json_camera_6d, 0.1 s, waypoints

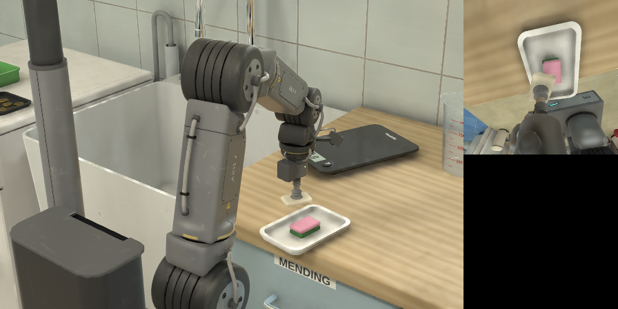R 128 86 1522, 2 91 42, 70 29 -65, 0. Camera 789, -2 -91 -42
{"arm": {"position": [0.128, 0.086, 1.522], "rotation": [0.714, -0.310, 0.628, 0.700, 0.289, -0.653], "gripper": 0.000}}

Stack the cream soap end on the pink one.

{"arm": {"position": [0.143, 0.096, 1.506], "rotation": [0.518, -0.368, 0.772, 0.855, 0.200, -0.478], "gripper": 0.000}}
